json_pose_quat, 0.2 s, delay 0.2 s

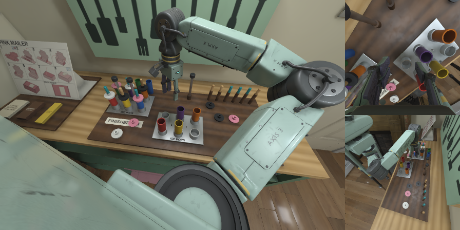R 578 213 169, -1 0 -100, -49 -87 0, 57. Base. Head 26 52. Camera 223 33 514, 55 27 -79, 44 -90 0
{"arm": {"position": [0.578, 0.213, 0.169], "rotation": [0.001, 0.968, -0.252, -0.002], "gripper": 0.057}, "base": [0.000, 0.000, 0.000], "head": [0.454, 0.907]}

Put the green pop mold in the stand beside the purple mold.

{"arm": {"position": [0.621, 0.310, 0.161], "rotation": [0.001, 0.959, -0.284, -0.001]}}
